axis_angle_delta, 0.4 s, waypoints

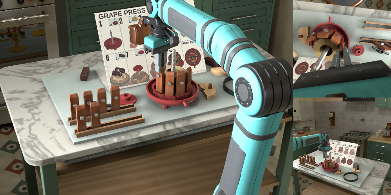R 503 -94 150, 0 0 -100, -9 100 0, 10. Camera -651 798 914, 69 -50 -52, -58 -81 1

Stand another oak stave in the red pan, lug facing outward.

position: 0.0 0.0 -1.2; gripper: 0.0
